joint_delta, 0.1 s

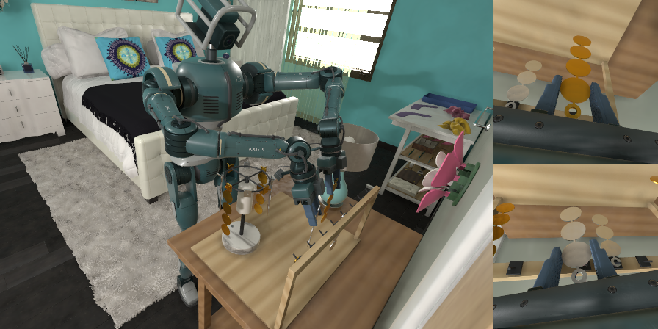R joints 86 16 -88 70 73 -67 33, 631 -30 254, 40 18 -90, -40 92 0, 41. L joints 106 30 -118 91 85 -62 69, 569 154 244, 34 3 -94, -10 99 -1, 41. Torso joints 490. Base. Camera 923 -577 750, -64 58 -51, 63 77 9

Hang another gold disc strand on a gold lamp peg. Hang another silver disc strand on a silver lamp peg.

R499564523540572509310494 L535514497619485475598494 B500500500
